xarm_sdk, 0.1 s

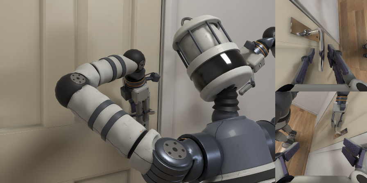R 290 -246 1131, 24 71 -66, 89 10 44, 120. L 447 -9 1023, 41 -42 -81, -89 0 -45, 40. Camera -716 901 1335, 78 -61 -16, -61 -79 3
right.set_servo_cartesian([290.1, -246.0, 1130.5, 146.5, -37.8, 118.7])
right.set_gripper_position(850)
left.set_servo_cartesian([447.1, -8.6, 1022.6, -150.8, -22.0, -101.7])
left.set_gripper_position(283)

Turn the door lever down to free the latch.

right.set_servo_cartesian([290.0, -246.1, 1130.5, 146.5, -37.9, 118.7])
left.set_servo_cartesian([449.3, -11.2, 1017.1, -150.8, -22.0, -101.7])
left.set_gripper_position(0)
